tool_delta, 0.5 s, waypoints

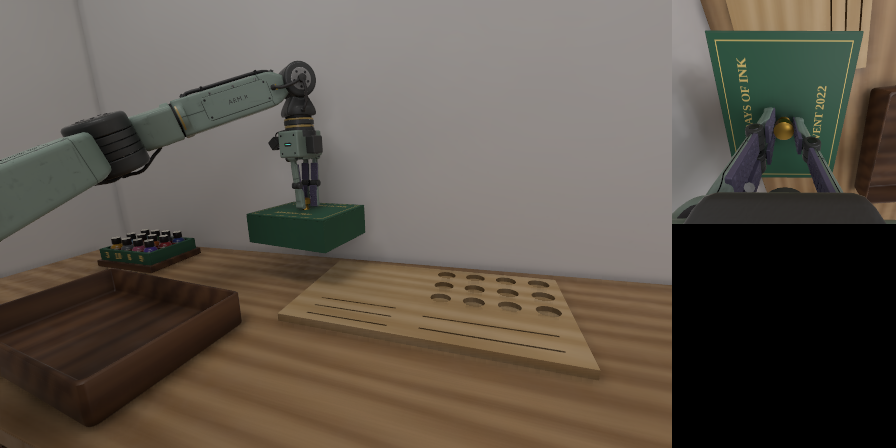R -75 109 727, 0 100 0, -55 0 -84, 22. Base. Camera 293, -1 23 97, 100 6 0

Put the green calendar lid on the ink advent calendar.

R488501499500500500490
